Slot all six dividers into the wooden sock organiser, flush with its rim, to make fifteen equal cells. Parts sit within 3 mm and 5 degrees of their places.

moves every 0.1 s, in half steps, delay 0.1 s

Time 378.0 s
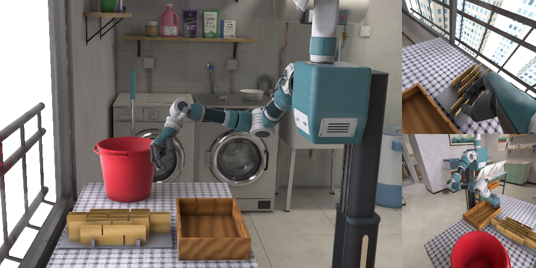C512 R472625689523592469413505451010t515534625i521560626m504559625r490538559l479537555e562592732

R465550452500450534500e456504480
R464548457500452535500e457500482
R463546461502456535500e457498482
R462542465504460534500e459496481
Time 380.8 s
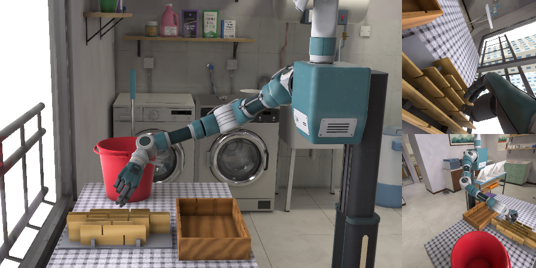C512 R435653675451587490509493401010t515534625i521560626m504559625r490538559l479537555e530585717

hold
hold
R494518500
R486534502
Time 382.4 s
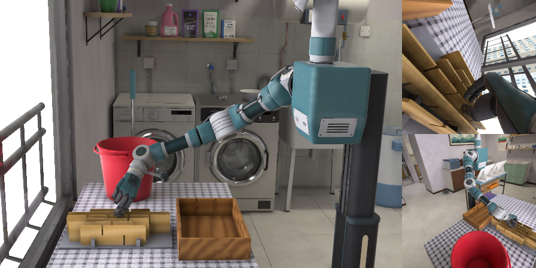C512 R433664675451586489510493401010t515534625i521560626m504559625r490538559l479537555e526590708

R503512497
R503502497
hold
hold
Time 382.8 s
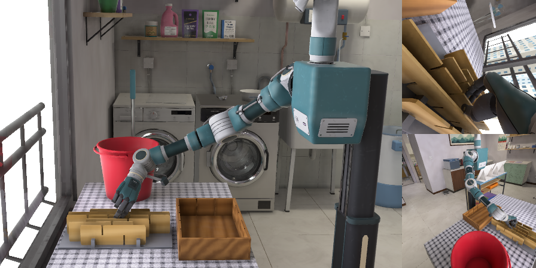C512 R433667675450586489509493401009t515534625i521560626m504558625r490538559l479537555e525591706

Rt501511497i500495499m501493497
Rt502518494i500492497m501492496
Rt503517494i500492497m501492496
Rt503519492i500492497m500492496
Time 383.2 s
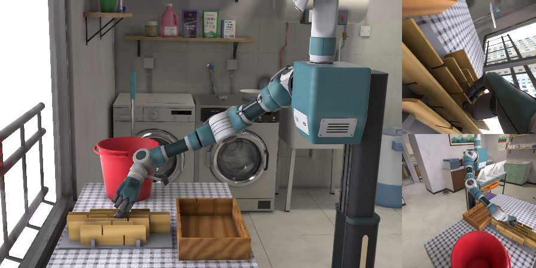C512 R433667675451586489510493401000t516540623i521555624m505555624r490538559l479537555e526591706

Rt503519491i500492497
Rt502519491
hold
hold
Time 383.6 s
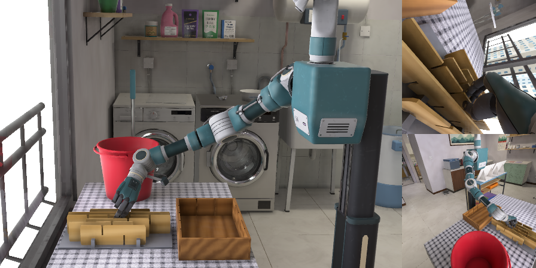C512 R433667675450586489510493401000t516541623i522555624m504555624r490538559l479537555e525591706

hold
R502486499506494500500
R502474499514486498500
R501462498520478498500
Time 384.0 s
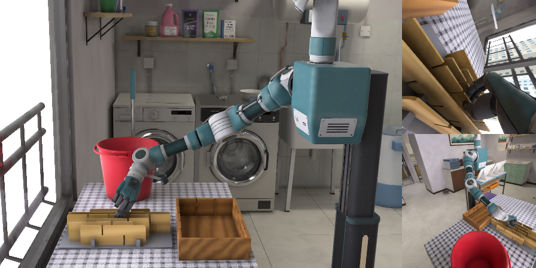C512 R433666675451586490513496401000t516542623i522555624m504555624r490538559l479537555e525591706

R501454498524476497500
R502426499520480496500e485452526
R504402499512490498500e496446543
R519398501506506498500e519450563
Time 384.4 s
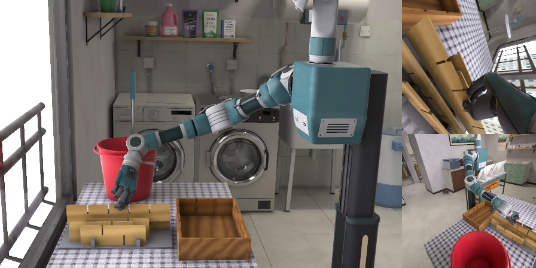C512 R433654675453588496527510404000t517542622i522556625m504555623r490538559l479537555e522584710

R537412497502518499500
R551442497500530500500
R560472497498536501500
R564492497498540499500
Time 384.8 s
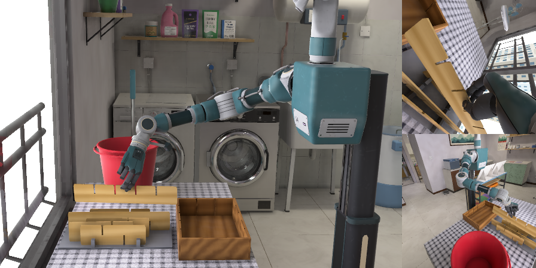C512 R440639676454588505513512402000t517542622i522556625m504554623r490538559l479537555e529575724

R566498497500540500500
R565498495500540500500
R565498495498540501500
R566498497498540499500
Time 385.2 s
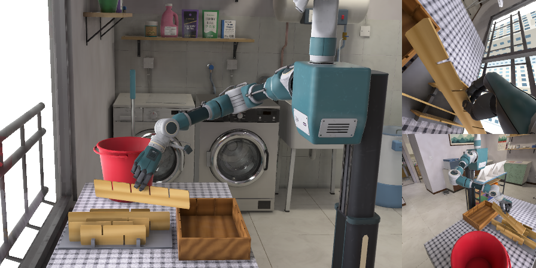C512 R453639677457588517485512402000t517542622i522556625m504554623r490538559l479537555e540570734

R566500497499540498500
R564500497499540498500
R564500497500540500500
R564498497500540500500
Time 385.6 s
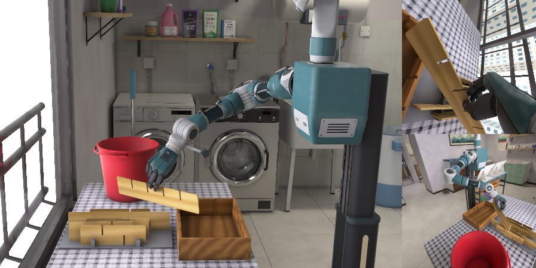C512 R465639677463589527461511409000t517542622i522556625m504554623r490538559l479537555e548567740

R562498498500540500500
R562498498500542500500
R562500498500542500500
R562498498500540500500
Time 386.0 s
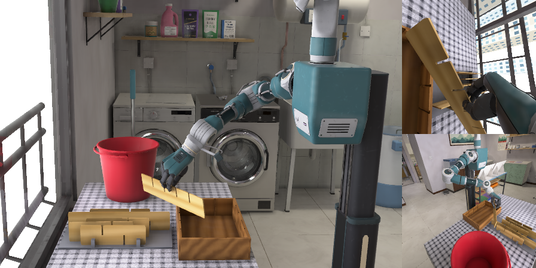C512 R479639678473589537434511426000t517542622i522556625m504554623r490538559l479537555e554568742

R562498498500540500500
R562500498502540499500
R562500498502540499500
R561500500502540499500e503514495
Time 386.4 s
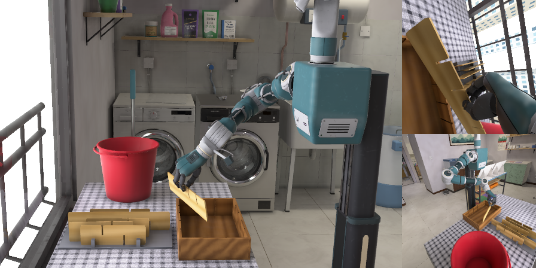C512 R492639678485589543416511447000t517542622i522556625m504555623r490538559l479537555e557570742

R558502499500538500500
R546512499500530500500
R531524499502520499500
R516518499
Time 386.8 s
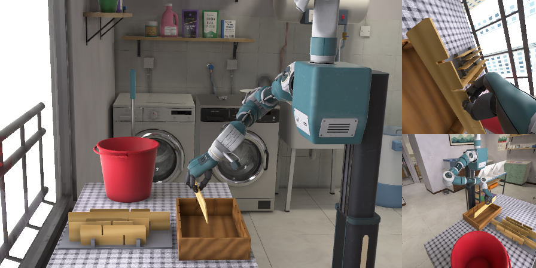C512 R503641679495589545406511469000t517542622i522556625m504555623r490538559l479537555e558574741

R508508498
hold
hold
R502504499499502504500
R504512499500502513500
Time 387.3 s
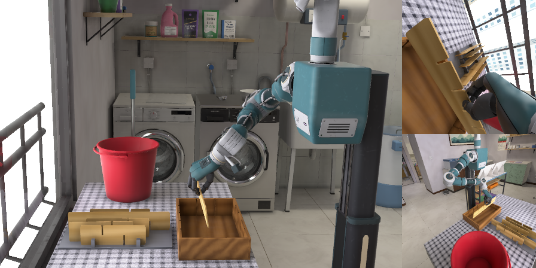C512 R504642679497589546405511471000t517542622i522556625m504554623r490538559l479537555e558577740

R506520500501502518500
R508524500500502521500
R506524500501502516500
R506524498501500510500
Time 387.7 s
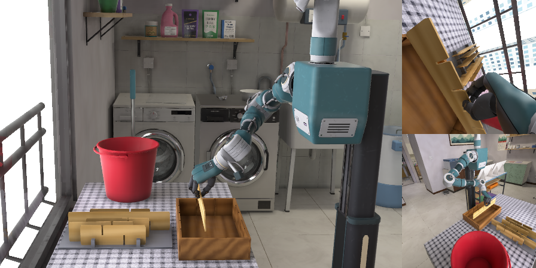C512 R504646679488588546404501473000t517542622i522556625m504554623r490538559l479537555e561579740

R504514499
hold
hold
hold
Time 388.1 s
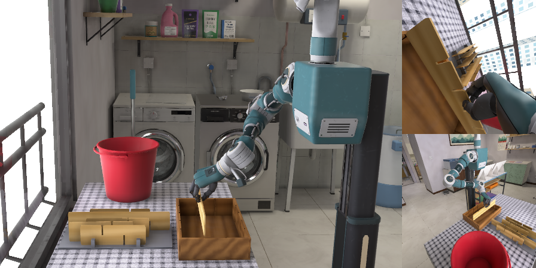C512 R505649680484587546404496473000t517542622i522556625m504554623r490538559l479537555e562581739

hold
hold
R499500498
hold
hold
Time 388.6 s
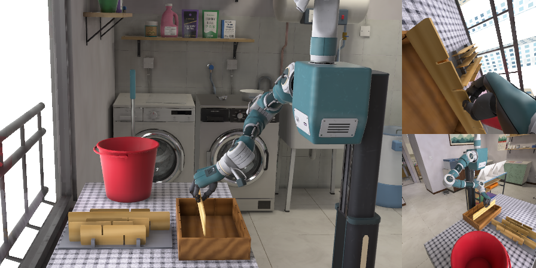C512 R505649680484587546404496473000t517542622i522556625m504555623r490538559l479537555e562581739

hold
R501504498
R502510499
R502516499
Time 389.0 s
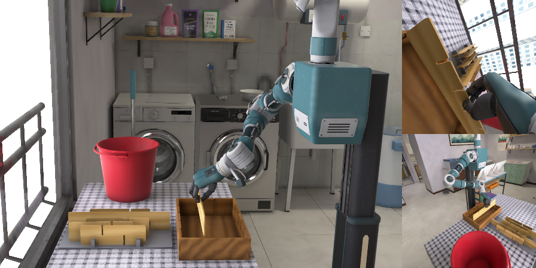C512 R504650680484587546404496473000t517542622i522556625m504555623r490538559l479537555e562581739

R503516497
R503510497
hold
hold
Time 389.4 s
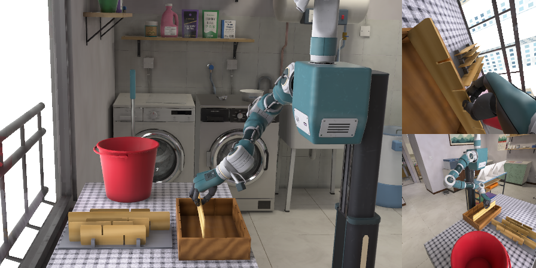C512 R504653680484587546404496473000t517542622i522556625m504554623r490538559l479537555e562582738

R502508499
R502518499
R501526498
R501526498
R503526497
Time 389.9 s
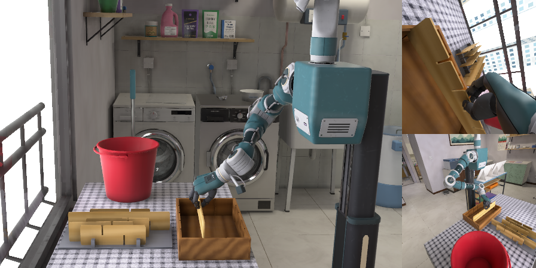C512 R504656680484587546404496473000t517542622i522556625m504554623r490538559l479537555e562584737

R504528499
R502532499
R502534499
R501532498e498510492
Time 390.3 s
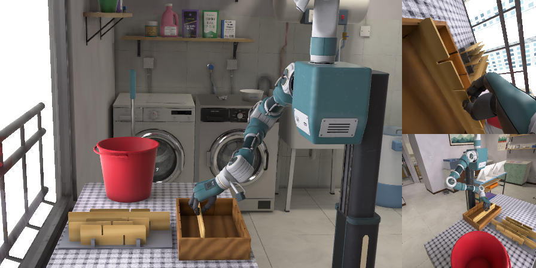C512 R504662680484587546404496473000t517542622i522556625m504554623r490538559l479537555e563587736

R501526498e496508495
R502516499e497504497
hold
hold
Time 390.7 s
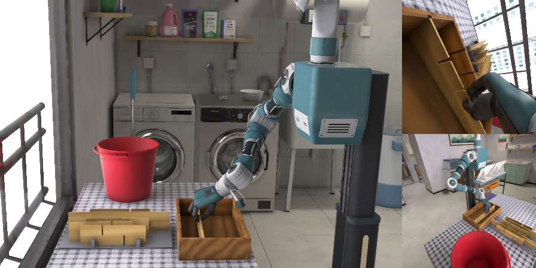C512 R504668680484587546404496473000t517542622i522556625m504554623r490538559l479537555e563589734

hold
Rt499494500i500504500m500504500
Rt500495499i499504500
Rt500496498i499504500m501504500
Rt499493500i499504500m501504500
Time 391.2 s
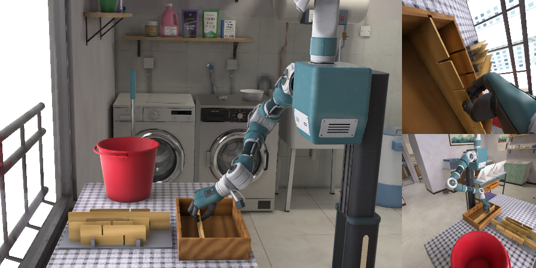C512 R504668680484587546404496473004t517539622i522559625m504557623r490538559l479537555e563589734

Rt499495502i500503500m500505501
Ri500501500m499503501
Rt499499502i500500501m499501502
Rt499499501
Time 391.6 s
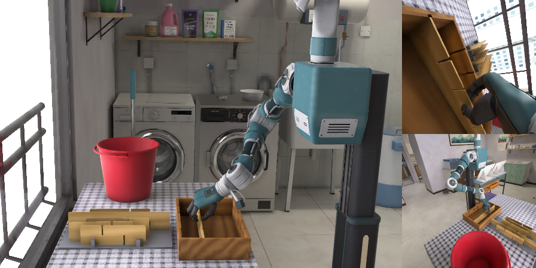C512 R504668680484587546404496473014t516533623i521563625m504562624r490538559l479537555e563589734

Rt499499501
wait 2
R501472498
R499442496498502501500
R486422496494510502500
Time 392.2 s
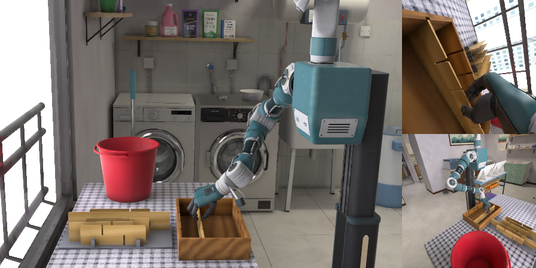C512 R504665680484587546404496473015t515532624i521563626m504562625r490538559l479537555e563588735

R474424495488520502500
R458446494484528503500
R452472494482532503500
R452490492480534504500
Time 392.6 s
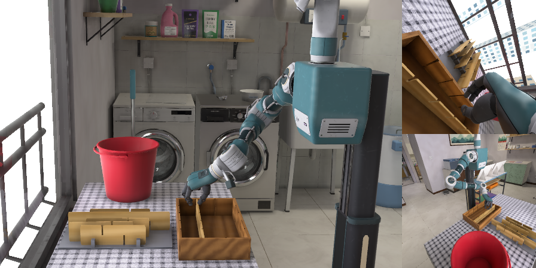C512 R498652679489591540401493488015t515532624i521563626m504562625r490538559l479537555e560585736

R450494494480534504500
R452496494478534504500e478514482
R452498494478534504500e477516480
R452498494480534504500
